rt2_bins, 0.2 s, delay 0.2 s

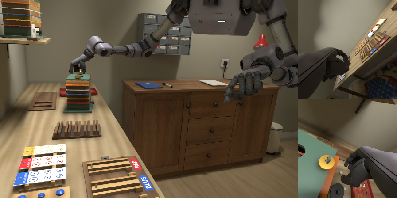R 476 -600 148, 0 0 -100, 71 -70 0, 28, tips 15 25 125, 22 69 125, 5 68 125, -11 40 66, -27 38 59. L 472 387 221, 43 30 -85, -90 25 -36, 0, tips 32 -78 94, 26 -110 121, 5 -40 64, -11 -38 59, -27 -36 54. Base. Camera 1123 659 396, -68 -69 -26, -72 69 5

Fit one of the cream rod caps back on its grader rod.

0 132 117 110 127 128 155 181 128 128 128 128 128 128 128 128 128 128 128 128 128 128 128 128 128 128 128 128 128 255 128 128 128 128 128 128 128 128 128 128 128 128 128 128 128 128 128 128
